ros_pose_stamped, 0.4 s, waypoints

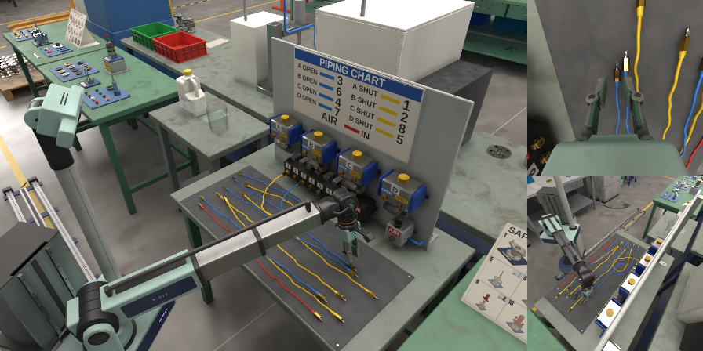R 728 497 62, 22 -13 -97, -53 -85 0, 27. Base. Camera 750 -449 1125, -27 75 -61, 95 31 -4
pose: {position: {x: 0.7280, y: 0.4972, z: 0.0616}, orientation: {x: 0.953, y: -0.275, z: 0.126, w: 0.034}}
gripper: {position: 0.0271}
base: {forward: 0.0000, left: 0.0000, turn_left: 0.000}

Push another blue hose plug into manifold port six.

pose: {position: {x: 0.7619, y: 0.4771, z: 0.0357}, orientation: {x: 0.952, y: -0.278, z: 0.125, w: 0.035}}
gripper: {position: 0.0000}
base: {forward: 0.0004, left: 0.0000, turn_left: 0.000}
